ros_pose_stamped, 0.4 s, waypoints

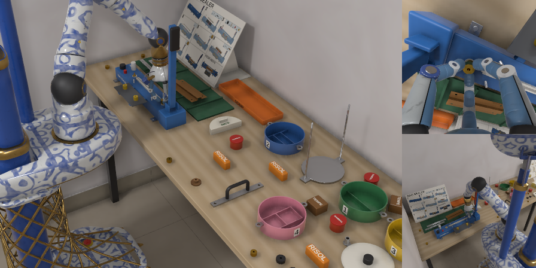R 447 95 73, 0 -7 -100, 12 99 -7, 15, tips 0 -16 147, 13 8 147, -13 8 147. Base. Camera -400 -1602 1245, 42 70 -58, 86 -52 0
pose: {position: {x: 0.4469, y: 0.0949, z: 0.0730}, orientation: {x: 0.061, y: 0.998, z: -0.034, w: 0.001}}
gripper: {position: 0.0154}
thumb: {thumb_x: 0.0000, thumb_y: -0.0159, thumb_z: 0.1472}
index: {index_x: 0.0135, index_y: 0.0076, index_z: 0.1469}
middle: {middle_x: -0.0133, middle_y: 0.0082, middle_z: 0.1468}
base: {forward: 0.0000, left: 0.0000, turn_left: 0.000}

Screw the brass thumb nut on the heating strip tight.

pose: {position: {x: 0.4461, y: 0.0951, z: 0.0732}, orientation: {x: 0.492, y: 0.870, z: -0.028, w: 0.014}}
gripper: {position: 0.0004}
thumb: {thumb_x: 0.0000, thumb_y: -0.0057, thumb_z: 0.1423}
index: {index_x: 0.0026, index_y: 0.0016, index_z: 0.1410}
middle: {middle_x: -0.0026, middle_y: 0.0014, middle_z: 0.1401}
